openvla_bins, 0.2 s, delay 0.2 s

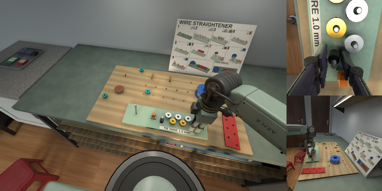R 221 127 546, 0 63 77, 21 -76 62, 23. Base. Camera 1315, 0 -63 -77

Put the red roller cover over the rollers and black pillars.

131 116 114 128 128 128 47 128 128 128
